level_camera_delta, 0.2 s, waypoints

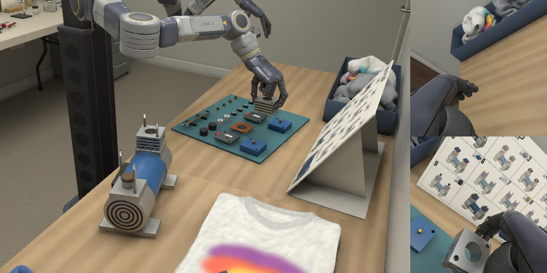R 204 491 1111, 1 100 0, 88 -1 -48, 53, tips 15 12 125, 24 79 126, 7 80 125, -10 42 56, -22 42 51. L 218 451 1701, 0 100 0, -99 0 14, 96, tips 15 12 123, 21 -106 124, 4 -106 125, -13 -107 122, -28 -104 102. Base. Camera 1425, 2 49 87, 100 -5 0

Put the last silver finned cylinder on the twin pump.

R466486459500496501485t501524496i499489499m499488497r500500501l500500500 L500500500500500500500 B500500500
